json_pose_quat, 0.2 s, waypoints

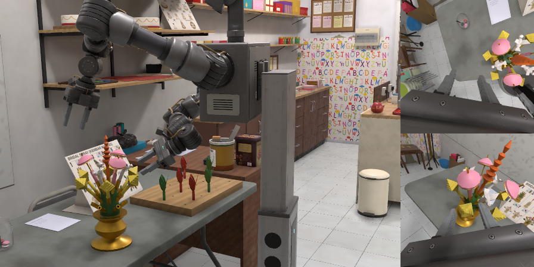R 355 190 322, 80 28 -52, 54 -71 45, 51. L 534 342 498, 29 17 -94, -57 -76 -31, 51. Base. Camera -434 1707 769, 34 -92 -19, -94 -34 -2
{"right": {"position": [0.355, 0.190, 0.322], "rotation": [0.054, 0.787, 0.377, 0.485], "gripper": 0.051}, "left": {"position": [0.534, 0.342, 0.498], "rotation": [0.127, -0.931, 0.323, -0.110], "gripper": 0.051}, "base": [0.000, 0.000, 0.000]}

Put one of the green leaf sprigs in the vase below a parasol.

{"right": {"position": [0.343, 0.149, 0.343], "rotation": [0.024, 0.791, 0.388, 0.473], "gripper": 0.056}, "left": {"rotation": [0.128, -0.931, 0.323, -0.110]}}
